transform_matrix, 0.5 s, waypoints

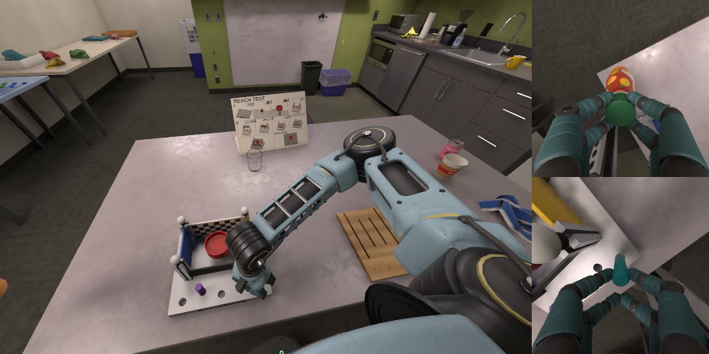R 287 -75 866, 0 0 -100, -82 -57 0, 14, tips 19 -15 130, 19 16 130, -19 6 127, -19 -6 127. L 491 471 1146, 0 0 -100, 74 -67 0, 16, tips 19 16 130, 19 -16 130, -19 -13 130, -19 12 130. Base. Camera 128 -33 1426, 64 -31 -71, -43 -90 0
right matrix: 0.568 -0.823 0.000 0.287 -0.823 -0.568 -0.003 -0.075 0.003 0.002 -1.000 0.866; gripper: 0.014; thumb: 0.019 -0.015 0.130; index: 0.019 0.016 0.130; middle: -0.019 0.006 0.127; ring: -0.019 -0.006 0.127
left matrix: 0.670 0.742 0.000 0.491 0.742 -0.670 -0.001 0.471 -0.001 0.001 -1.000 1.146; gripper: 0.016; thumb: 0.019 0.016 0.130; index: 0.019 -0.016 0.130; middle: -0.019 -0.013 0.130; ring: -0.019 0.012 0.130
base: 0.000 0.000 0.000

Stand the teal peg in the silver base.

right matrix: 0.568 -0.823 -0.025 0.287 -0.823 -0.568 -0.012 -0.075 -0.004 0.028 -1.000 0.860; gripper: 0.000; thumb: 0.019 -0.005 0.127; index: 0.020 0.000 0.124; middle: -0.019 0.000 0.125; ring: -0.019 0.000 0.124
left matrix: 0.673 0.740 0.003 0.491 0.740 -0.673 -0.001 0.470 0.002 0.003 -1.000 1.149; gripper: 0.000; thumb: 0.017 -0.009 0.117; index: 0.026 0.020 0.105; middle: -0.011 0.015 0.113; ring: -0.011 -0.017 0.113
